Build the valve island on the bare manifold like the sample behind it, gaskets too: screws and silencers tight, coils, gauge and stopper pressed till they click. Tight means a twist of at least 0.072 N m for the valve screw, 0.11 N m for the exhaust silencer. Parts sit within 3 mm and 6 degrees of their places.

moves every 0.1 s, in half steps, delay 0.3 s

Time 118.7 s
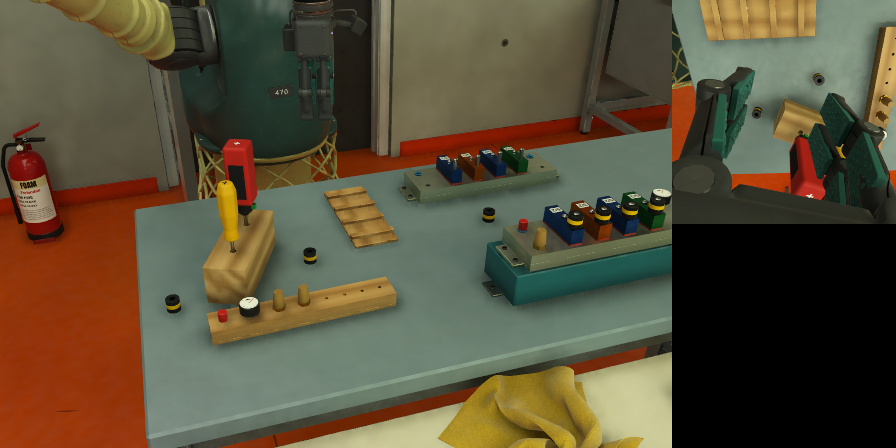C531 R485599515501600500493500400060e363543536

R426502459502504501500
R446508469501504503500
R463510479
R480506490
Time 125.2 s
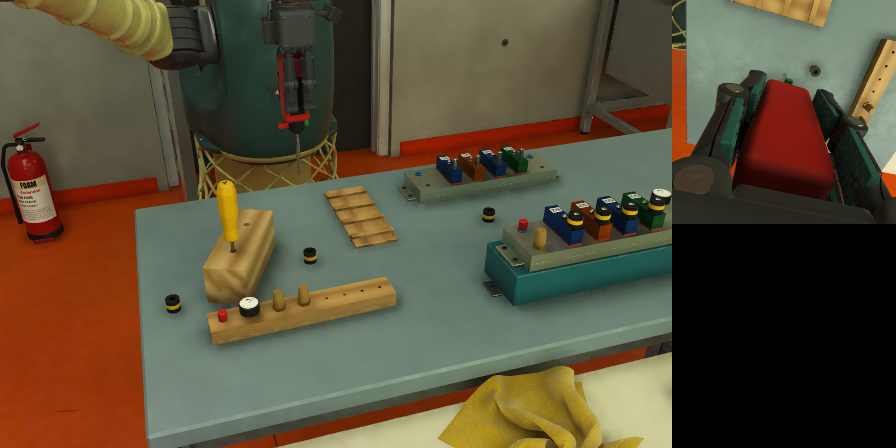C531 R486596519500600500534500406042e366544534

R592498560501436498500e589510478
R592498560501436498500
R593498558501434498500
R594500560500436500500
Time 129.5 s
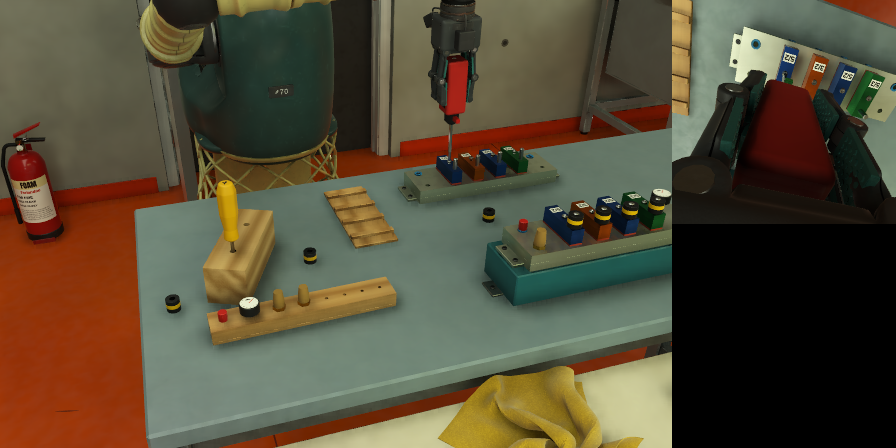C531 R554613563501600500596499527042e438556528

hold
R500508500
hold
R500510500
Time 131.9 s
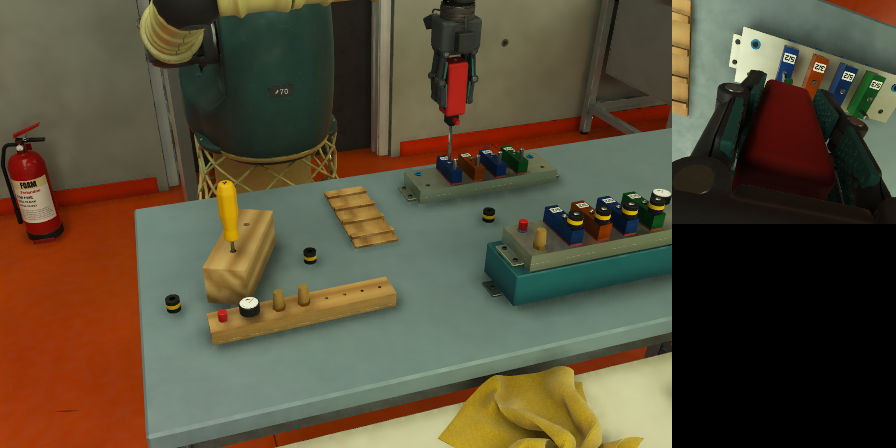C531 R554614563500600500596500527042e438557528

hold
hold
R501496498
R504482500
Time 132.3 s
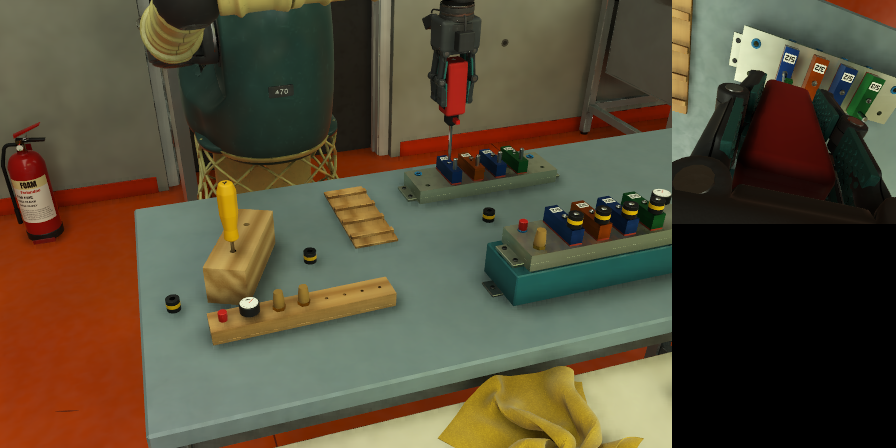C531 R554614563501600499596500529042e438557528

R522468505
R539456510
R550452514
R546480515499500497500
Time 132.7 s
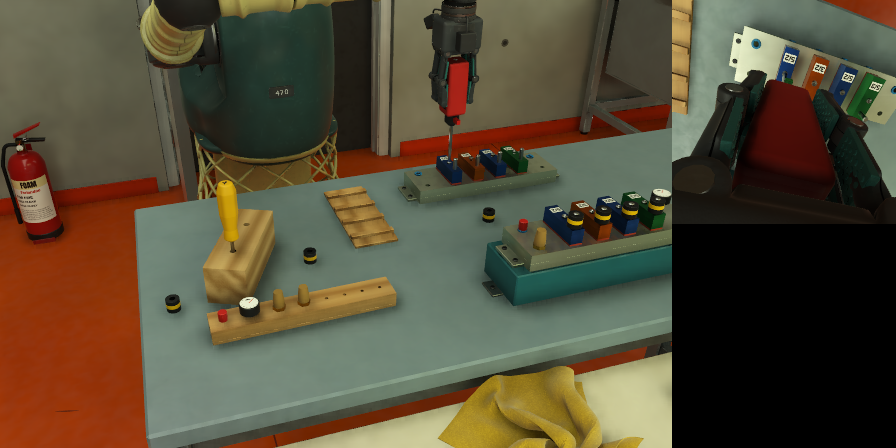C531 R556614563498600500596502528042e441557529

R534498506
R523502503
R509500504
hold
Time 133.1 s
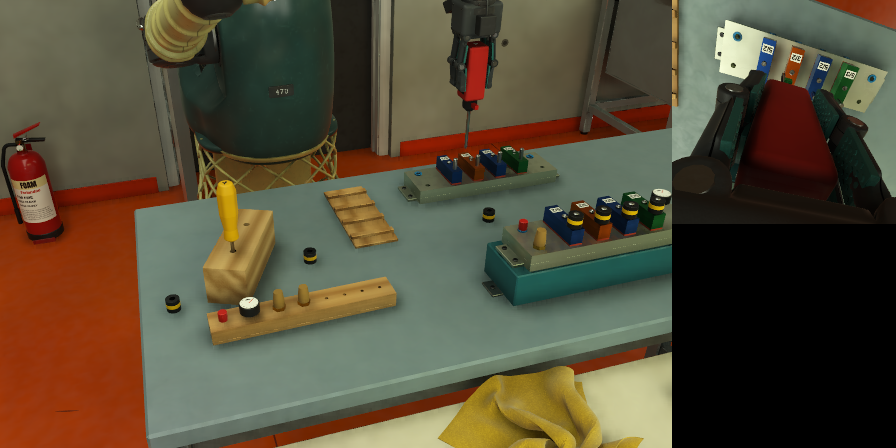C531 R565608565500600500596500527042e449554533

hold
R500498500
hold
R501504503
R502510505
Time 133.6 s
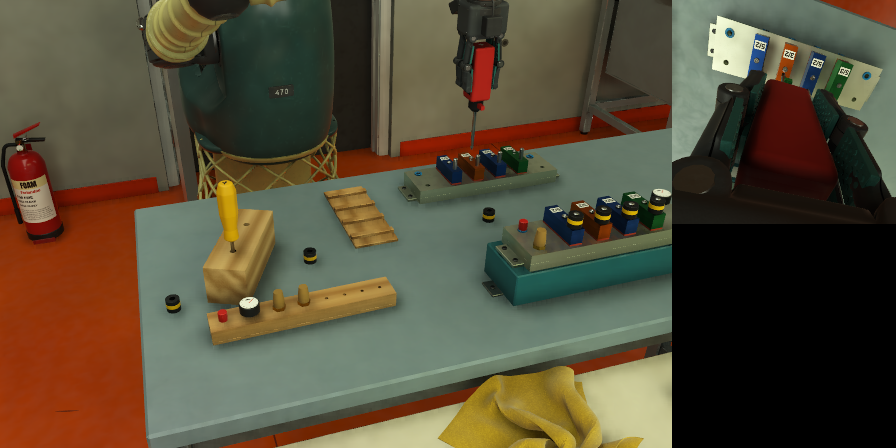C531 R567608566500600500596500527042e450554533

R502514505
R501516503
R500518500
R500518500
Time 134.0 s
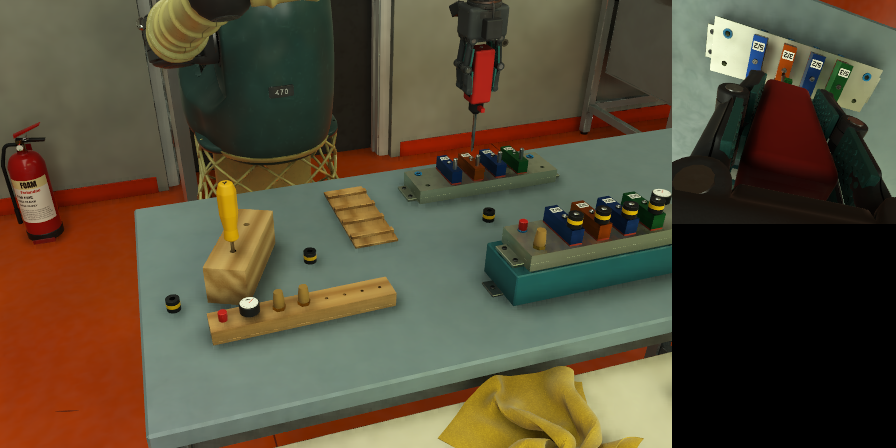C531 R567610566500600500596500527042e451555533

R500510500
hold
R500506500
hold
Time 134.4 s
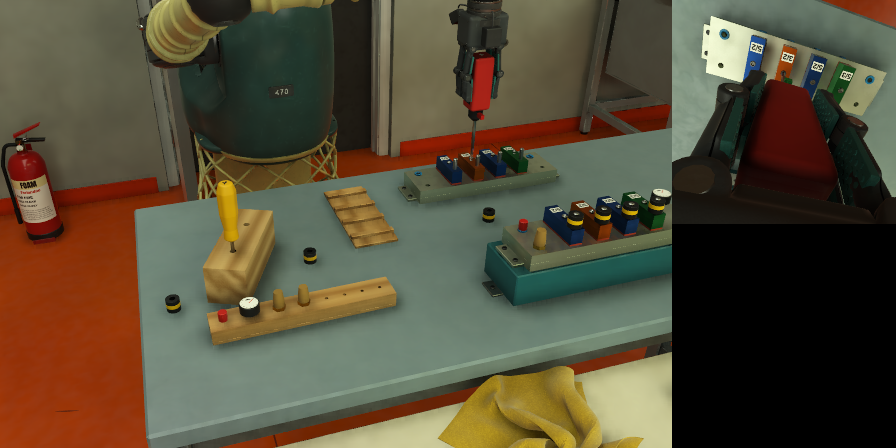C531 R567613567500600500596500527042e451557533

hold
hold
hold
R500506500
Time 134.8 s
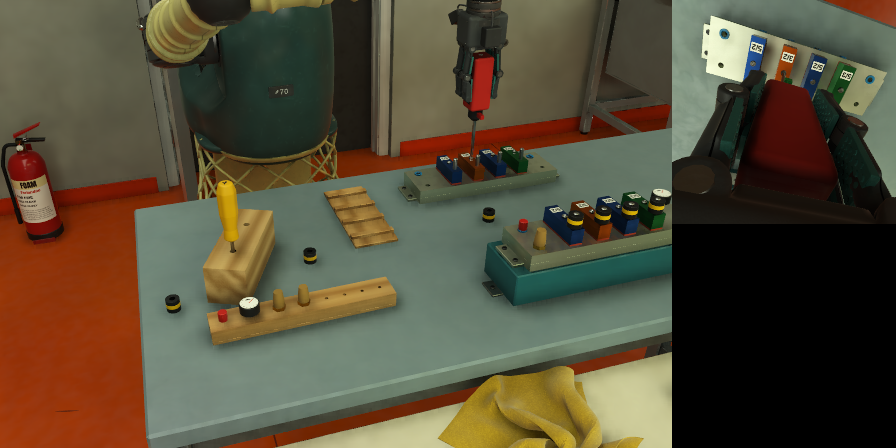C531 R567613567500600500596500527042e451556533

hold
R500508500
hold
hold
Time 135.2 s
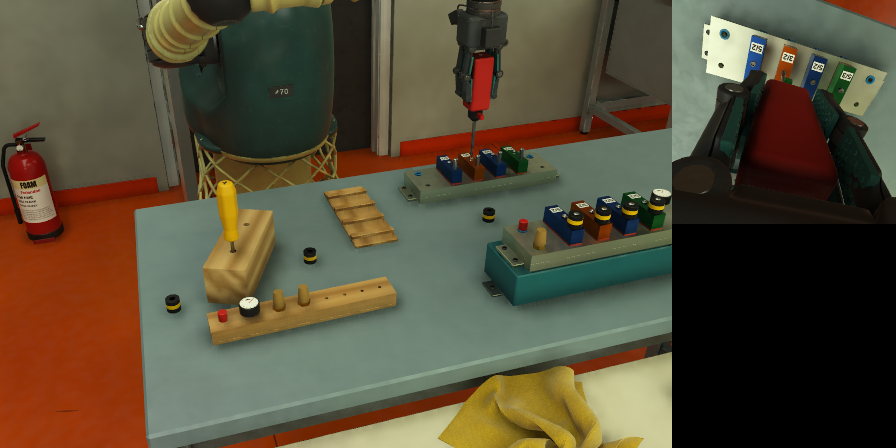C531 R567613567500600500596500527042e451557532

hold
hold
hold
hold
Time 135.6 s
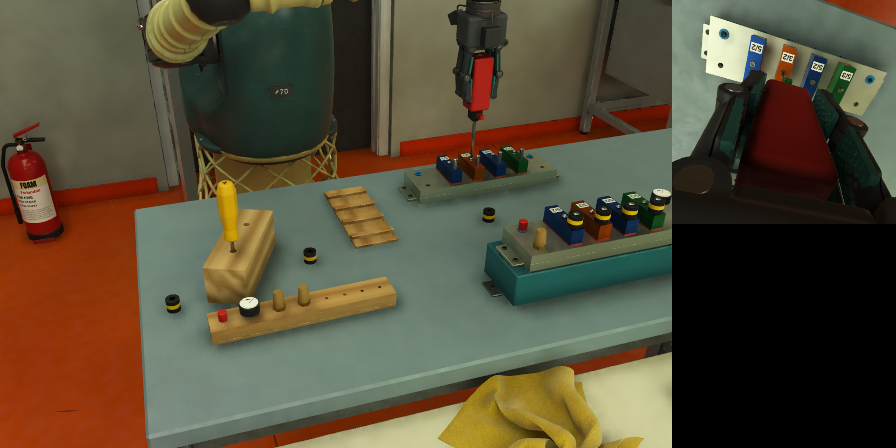C531 R567613567501600500596499527042e451557532

R503508499
hold
R500508500
R500508500
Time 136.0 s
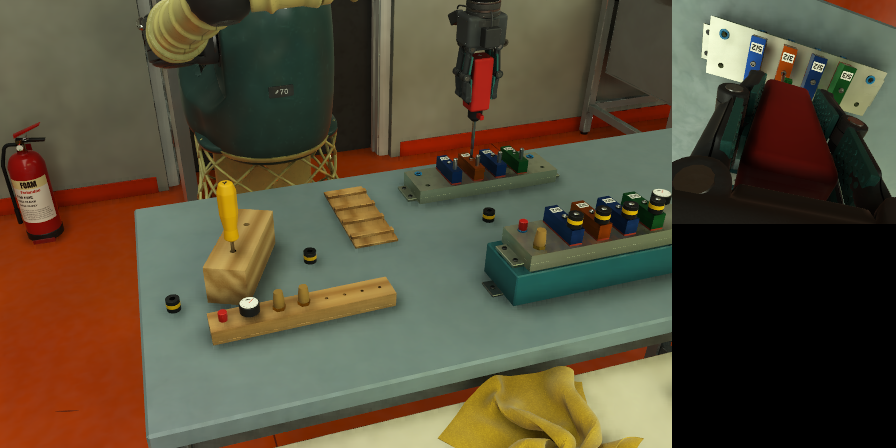C531 R567613567500600500596500527042e451557532

hold
hold
R500510500
R500510500
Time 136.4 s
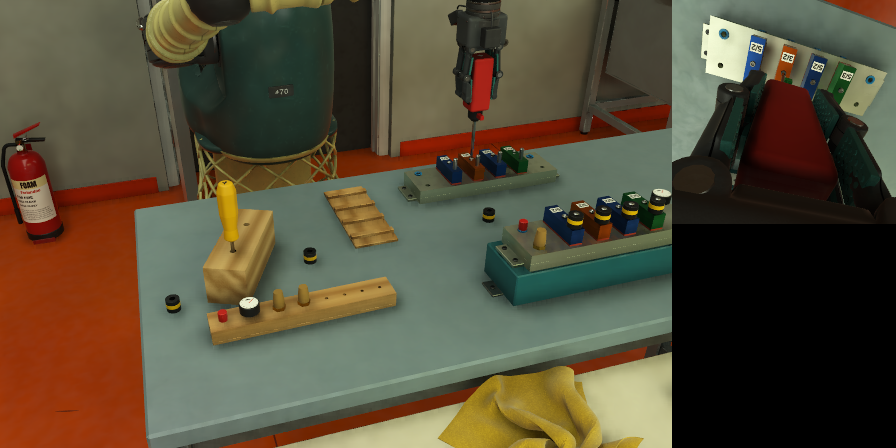C531 R567613567500600500596500527042e451557532

hold
hold
hold
hold
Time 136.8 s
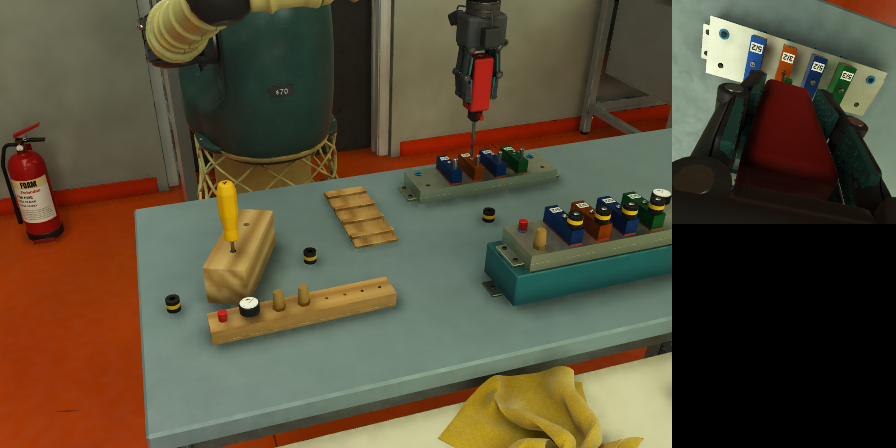C531 R567613567500600500596500527042e451557532

R500510500
hold
hold
hold
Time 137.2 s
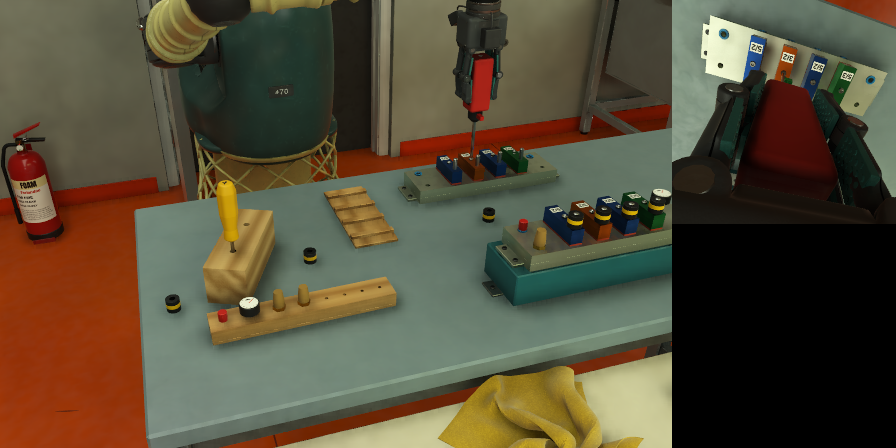C531 R567614567500600500596500527042e451557532

hold
hold
hold
hold
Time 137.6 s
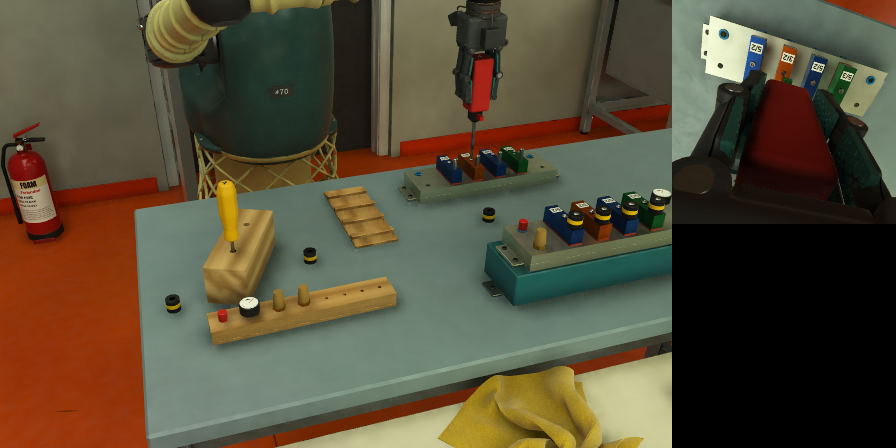C531 R567614567501600500596500527042e451557532

hold
hold
hold
hold
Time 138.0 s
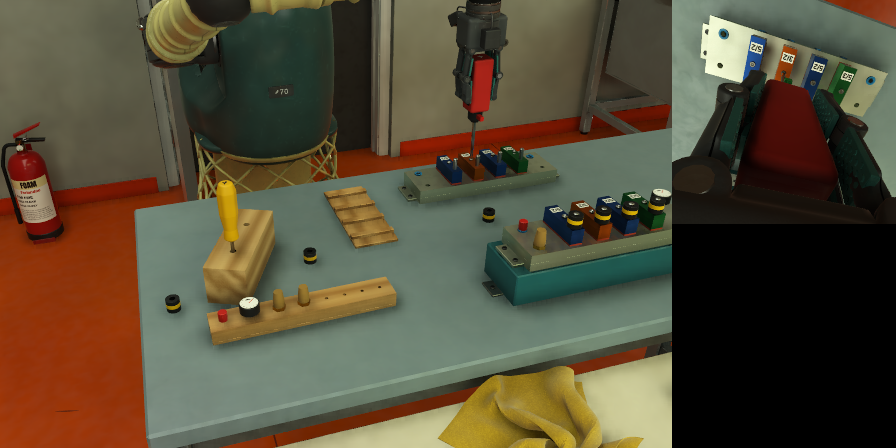C531 R567614567501600500596500528042e451557532

hold
hold
hold
hold
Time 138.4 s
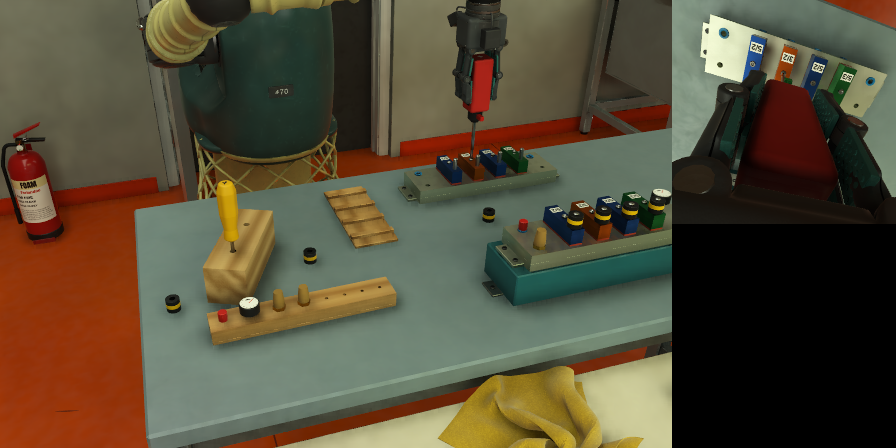C531 R567614567501600499596500529042e451557532

R501494498
R504482500
R522468505
R541456510
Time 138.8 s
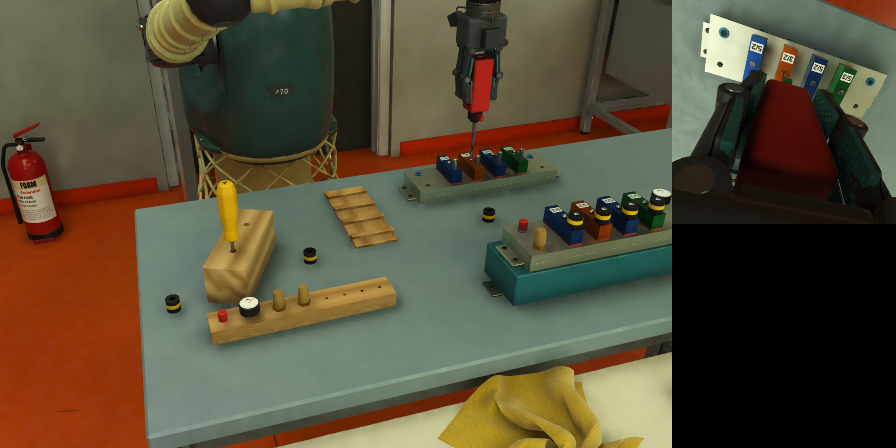C531 R567614567500600500596500529042e451557532

R552450515
R544478514
R534496506
R523502503
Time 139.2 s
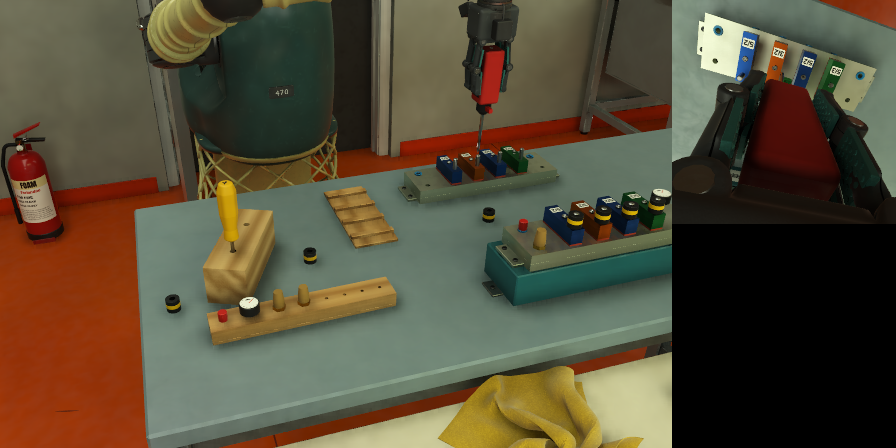C531 R574608568500600500596500527042e457555537

R511500505
hold
hold
hold
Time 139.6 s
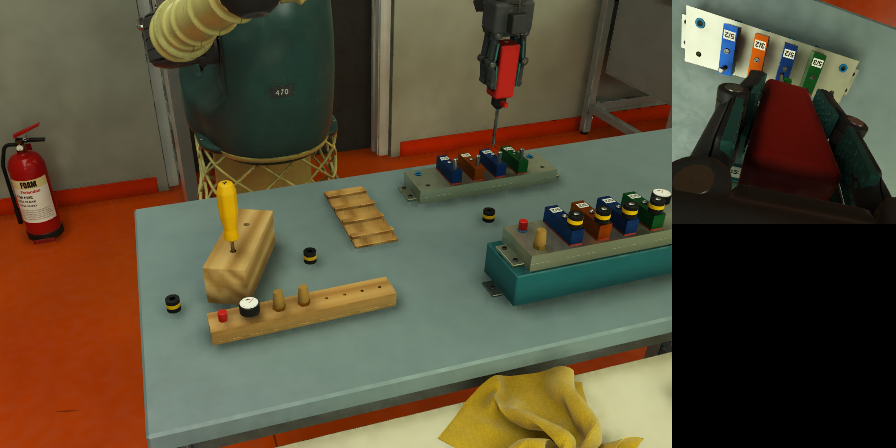C531 R579608569500600500596500527042e462555539

R500504504
R501512507
R500516504
R500516500
